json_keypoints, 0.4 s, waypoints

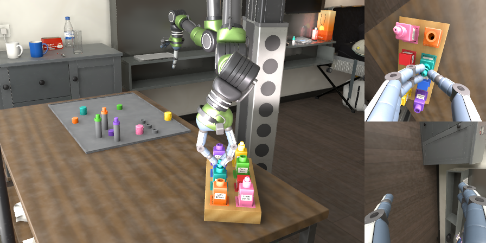R 225 -539 121, 26 -58 -77, 31 -71 63, 126, tips 0 -75 146, 12 74 147, -12 74 147. L 213 725 115, -15 2 -99, 98 -12 -15, 5, tips 0 12 145, 12 -9 146, -12 -10 147. Base. Camera 430 1627 574, -12 -92 -36, -99 12 2
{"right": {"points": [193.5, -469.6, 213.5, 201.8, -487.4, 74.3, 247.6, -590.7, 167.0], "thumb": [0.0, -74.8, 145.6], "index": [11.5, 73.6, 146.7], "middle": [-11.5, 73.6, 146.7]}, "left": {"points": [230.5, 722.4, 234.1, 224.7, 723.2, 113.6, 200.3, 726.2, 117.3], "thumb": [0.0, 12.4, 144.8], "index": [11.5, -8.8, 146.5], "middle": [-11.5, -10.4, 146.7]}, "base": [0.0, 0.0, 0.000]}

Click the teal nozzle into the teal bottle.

{"right": {"points": [193.5, -469.8, 213.5, 201.7, -487.5, 74.4, 247.5, -590.8, 167.0]}, "left": {"points": [229.7, 728.7, 228.2, 221.9, 727.0, 108.1, 202.5, 723.3, 111.0], "thumb": [0.0, 5.8, 142.6], "index": [11.5, -2.2, 144.3], "middle": [-11.5, -3.9, 144.2]}, "base": [-0.1, 0.0, 0.000]}
